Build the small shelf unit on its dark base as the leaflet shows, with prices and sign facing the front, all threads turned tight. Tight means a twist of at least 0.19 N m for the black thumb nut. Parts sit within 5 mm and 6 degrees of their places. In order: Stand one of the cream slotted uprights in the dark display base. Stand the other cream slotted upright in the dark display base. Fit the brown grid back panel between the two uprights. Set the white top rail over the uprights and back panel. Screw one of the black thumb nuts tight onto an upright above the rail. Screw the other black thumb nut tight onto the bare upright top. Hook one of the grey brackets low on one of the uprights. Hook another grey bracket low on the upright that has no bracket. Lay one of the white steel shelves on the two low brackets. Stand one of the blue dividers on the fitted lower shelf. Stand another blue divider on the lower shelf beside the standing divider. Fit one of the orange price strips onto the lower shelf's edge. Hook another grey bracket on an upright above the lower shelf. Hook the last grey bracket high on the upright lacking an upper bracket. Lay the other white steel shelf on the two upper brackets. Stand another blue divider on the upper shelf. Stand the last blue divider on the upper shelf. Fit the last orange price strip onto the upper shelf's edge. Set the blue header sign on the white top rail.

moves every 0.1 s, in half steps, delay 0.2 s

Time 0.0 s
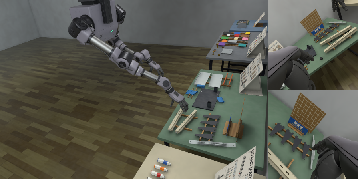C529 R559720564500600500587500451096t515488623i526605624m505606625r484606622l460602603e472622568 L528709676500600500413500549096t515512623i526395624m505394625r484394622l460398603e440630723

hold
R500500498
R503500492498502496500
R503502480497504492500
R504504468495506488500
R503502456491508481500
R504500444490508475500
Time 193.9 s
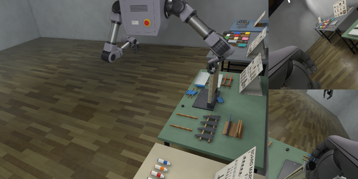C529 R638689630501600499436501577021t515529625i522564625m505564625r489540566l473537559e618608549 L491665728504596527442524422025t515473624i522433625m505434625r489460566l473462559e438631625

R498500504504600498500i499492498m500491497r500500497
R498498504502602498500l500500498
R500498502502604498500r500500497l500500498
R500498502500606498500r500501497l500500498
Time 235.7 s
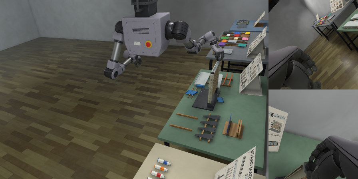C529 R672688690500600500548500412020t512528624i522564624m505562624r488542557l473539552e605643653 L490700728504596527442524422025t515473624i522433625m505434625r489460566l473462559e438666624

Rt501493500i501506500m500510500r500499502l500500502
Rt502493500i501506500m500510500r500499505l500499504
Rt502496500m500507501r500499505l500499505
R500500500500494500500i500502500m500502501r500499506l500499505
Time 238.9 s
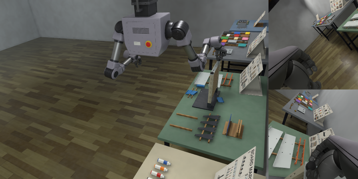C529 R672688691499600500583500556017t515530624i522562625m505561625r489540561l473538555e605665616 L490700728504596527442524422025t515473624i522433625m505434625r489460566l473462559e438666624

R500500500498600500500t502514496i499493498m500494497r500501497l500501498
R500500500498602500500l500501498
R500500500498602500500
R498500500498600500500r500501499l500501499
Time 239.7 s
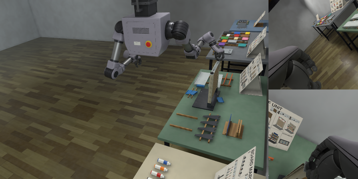C529 R672688691499600501565501424017t514530624i522563625m505561624r488543556l472540551e601651647 L490700728504596527442524422025t515473624i522433625m505434625r489460566l473462559e438666624

R500498498500510500500r500499500
Ri500501500m500501500
R500500500t500500499i500501500m500501500
Rt500498500i500503500m500503500
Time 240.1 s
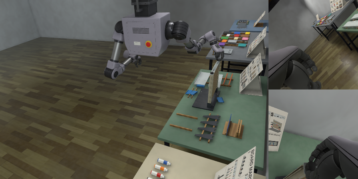C529 R672688690500600500547500412021t514527624i522564625m505562624r488541556l472539552e605643653 L490700728504596527442524422025t515473624i522433625m505434625r489460566l473462559e438666624

Rt500493500i501507500m500508500r500499503l500499502
Ri501507500m500508500r500499505l500499504
Rt501496501m500506501r500500507l500499505
R500500500500492500500r500499506l500499505
R500500500500460500500r500500504
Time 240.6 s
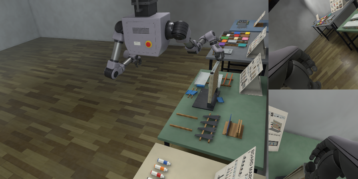C529 R672688690500600500547500412033t514522624i523570625m505570624r489540559l473538554e605643653 L490700728504596527442524422025t515473624i522433625m505434625r489460566l473462559e438666625

R500502500500424500500r500500503l500500502
R498502500500406500500
R500500500500398500500
R502500500500400500500
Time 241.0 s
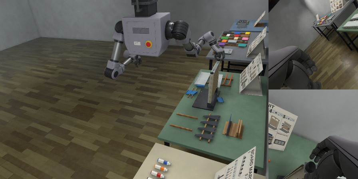C529 R672688691499600500570501428036t515521625i523572625m505572625r489540565l473537559e601650648 L490700728504596527442524422025t515473624i522433625m505434625r489460566l473462559e438666625

R500500500500402500500
R500500500502400500500
R500500500502400500500
R500500500502400500500
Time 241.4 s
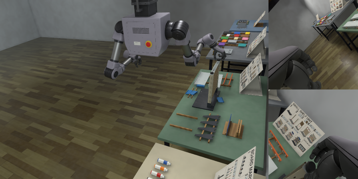C529 R672688691499600499600501493036t515521625i523572625m505572625r489540566l473538559e597662633 L490700728504596527442524422025t515473624i522433625m505434625r489460566l473462559e438666625

R500500502502398500500
R500500502500400500500
R500500500500402502500
R500500500502400502500
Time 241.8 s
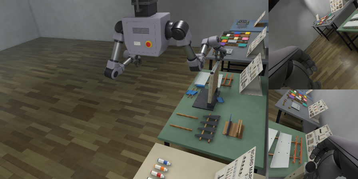C529 R672688691500600499578500562036t515521625i523572625m505572625r489540566l473538559e604666617 L490700728504596527442524422025t515473624i522433625m505434625r489460566l473462559e438666625

R500500500502400502500t500503499i500499500m500498500
R500500500500400502500t500507499i500496500m500495500
R500500502500406504500t500506500i499492500m500495500
R500498500502438504500m500495500
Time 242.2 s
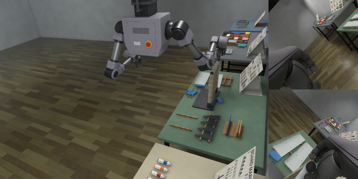C529 R672688691501600499518500598035t515522625i523572625m505572625r489540566l473538559e617660609 L490700728504596527442524422025t515473624i522433625m505434625r489460566l473462559e438666625

R500498500502478502500t500498500m500495500
R500502498500532502500t500501500i500501500m500499500
R500502500500576502500t500507499i500498500m500498499r500500499
R500502500500596500500t501514497i500495499m500496498r500500497l500500498
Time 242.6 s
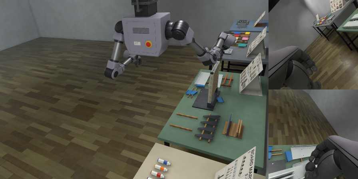C529 R672688691501600500472500596024t516526625i522564625m505565625r489540566l473538559e624653613 L491700728504596527442524422025t515473624i522433625m505434625r489460566l473462559e438666625

R500500500500600500500t501519495i499491498m500492497
R500500502500600500500r500500497l500500497
R502500502500600500500t502517494i499491497m500493497r500500497
R502500502500600498500i499491497l500500498
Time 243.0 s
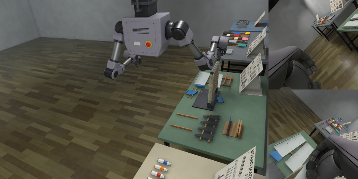C529 R672688691500600500534501594018t515530624i522563625m505562624r489540564l473538558e615661609 L490700728504596527442524422025t515473624i522433625m505434625r489460566l473462559e438666625

R502498500498600498500t503517495m500493498r500500497l500500498
R500498500498602500500l500500498
R500498500498600500500r500501497l500501498
R500498500498602500500
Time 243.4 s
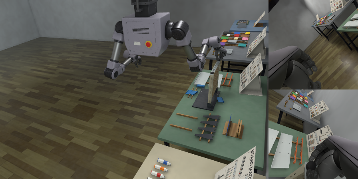C529 R672688691499600500588500548017t514530624i522563625m505562624r489540560l473538555e602666619 L490700728503596527442524422025t515473624i522433625m505434625r489460566l473462559e438666624

R500500500498600500500t503516495r500501498l500501498
R500500500498600500500t502515496m500494498r500501498
R500498500498602500500t502514496i499492498l500501498
R500498500498598500500m500495498r500501499
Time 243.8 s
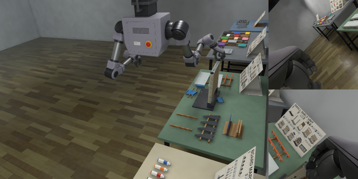C529 R672688691499600501598501478017t515531624i522563625m505562625r488541557l473539553e597661635 L490700728504596527442524422025t515473624i522433625m505434625r489460566l473462559e438666624

R500498498498592500500t501511497i499494498m500496498
R500498498498564500500t500504499i500498499m500499499l500500501
R500498498500530500500t500499500i500500499m500501500r500499501l500499501
Ri500501500
